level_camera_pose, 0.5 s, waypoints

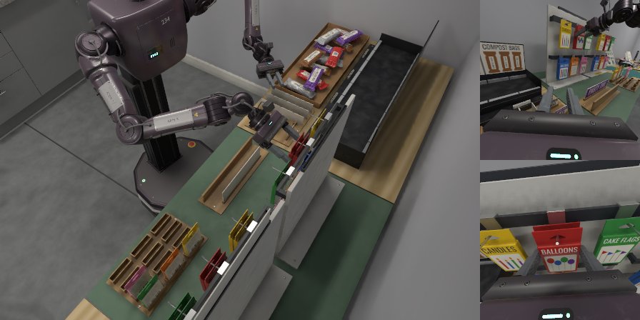R 159 823 635, 76 42 -50, -55 0 -84, 76. L 151 975 1094, 28 6 -96, -96 0 -28, 26. Base. Camera 1153, 0 81 59, 100 0 0
R540706409576542450445500416076 L538744524528506404404500472026 B500500500

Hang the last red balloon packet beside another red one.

R539706409575543450445500417090
